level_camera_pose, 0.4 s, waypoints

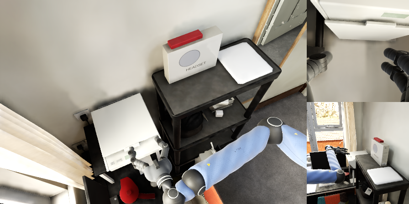R -123 852 303, -43 33 84, -89 -2 -45, 97, tips 0 -61 177, 15 59 178, -15 59 178. Camera 1080, -9 84 53, 99 10 0
R469713326457533584411498455097t500500500i500500500m500500500

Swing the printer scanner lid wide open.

R452724327467554577406487468097i500501500
